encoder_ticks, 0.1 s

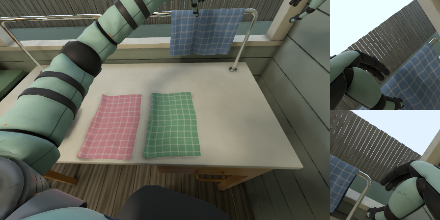R joints 78 52 -31 76 77 -61 48, 712 -203 1203, 45 37 -81, 86 6 50, 44, tips 12 11 104, 18 67 105, 3 67 106. L joints 87 39 -40 76 60 -72 68, 712 81 1201, 47 -24 -85, -87 6 -50, 44, tips 12 -11 105, 18 -67 105, 3 -68 105. Torso joints 243. Base. Head 17 46. Camera 136 21 1360, 57 21 -80, 29 -95 -4
2937,2640,1692,2910,2921,1350,2594,44,12,11,104,18,67,105,3,67,106,3041,2492,1588,2909,2732,1231,2818,44,12,-11,105,18,-67,105,3,-68,105,243,0,0,2048,2244,2570

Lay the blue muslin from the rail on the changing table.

2937,2641,1692,2914,2919,1349,2598,44,13,12,104,18,67,105,3,66,105,3040,2495,1589,2913,2733,1229,2820,44,13,-12,105,18,-68,105,3,-68,105,243,25,-35,2113,2243,2569
